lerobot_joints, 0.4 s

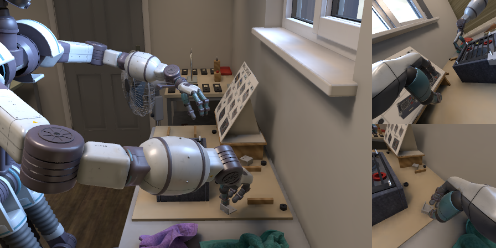R joints 84 46 -92 77 112 -41 -14, 771 -186 932, -22 28 -93, 80 60 -1, 14, tips 21 41 154, 34 76 155, 9 75 154. L joints 58 74 -62 99 134 -27 -65, 680 356 1034, 32 -35 -88, -58 67 -47, 58, tips 22 -18 153, 34 -97 155, 9 -97 155. Torso joints 552. Base. Camera 657 -1186 1588, -2 93 -37, 100 1 -3
{"right_j1.pos": 84.0, "right_j2.pos": 45.8, "right_j3.pos": -91.7, "right_j4.pos": 76.7, "right_j5.pos": 111.6, "right_j6.pos": -40.8, "right_j7.pos": -14.3, "right_grip.pos": 12, "right_thumb_x.pos": 21.4, "right_thumb_y.pos": 40.9, "right_thumb_z.pos": 153.7, "right_index_x.pos": 33.8, "right_index_y.pos": 75.6, "right_index_z.pos": 154.7, "right_middle_x.pos": 9.3, "right_middle_y.pos": 75.3, "right_middle_z.pos": 153.9, "left_j1.pos": 58.4, "left_j2.pos": 74.1, "left_j3.pos": -62.0, "left_j4.pos": 99.0, "left_j5.pos": 133.8, "left_j6.pos": -27.4, "left_j7.pos": -65.2, "left_grip.pos": 49, "left_thumb_x.pos": 21.6, "left_thumb_y.pos": -18.4, "left_thumb_z.pos": 153.4, "left_index_x.pos": 33.9, "left_index_y.pos": -97.2, "left_index_z.pos": 154.8, "left_middle_x.pos": 9.5, "left_middle_y.pos": -97.3, "left_middle_z.pos": 154.9, "t1.pos": 551.9, "forward.pos": 0.0, "left.pos": 0.0, "turn_left.pos": 0.0}

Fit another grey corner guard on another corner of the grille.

{"right_j1.pos": 83.0, "right_j2.pos": 45.4, "right_j3.pos": -91.5, "right_j4.pos": 76.3, "right_j5.pos": 111.4, "right_j6.pos": -40.2, "right_j7.pos": -15.0, "right_grip.pos": 11, "right_thumb_x.pos": 21.4, "right_thumb_y.pos": 40.9, "right_thumb_z.pos": 153.9, "right_index_x.pos": 33.7, "right_index_y.pos": 75.4, "right_index_z.pos": 154.3, "right_middle_x.pos": 9.3, "right_middle_y.pos": 75.5, "right_middle_z.pos": 153.9, "left_j1.pos": 58.5, "left_j2.pos": 74.1, "left_j3.pos": -62.1, "left_j4.pos": 99.0, "left_j5.pos": 133.7, "left_j6.pos": -27.4, "left_j7.pos": -65.1, "left_grip.pos": 49, "left_thumb_x.pos": 21.3, "left_thumb_y.pos": -18.0, "left_thumb_z.pos": 153.4, "left_index_x.pos": 34.0, "left_index_y.pos": -97.3, "left_index_z.pos": 154.8, "left_middle_x.pos": 9.4, "left_middle_y.pos": -97.3, "left_middle_z.pos": 154.8, "t1.pos": 551.8, "forward.pos": 0.0, "left.pos": -0.1, "turn_left.pos": 0.0}
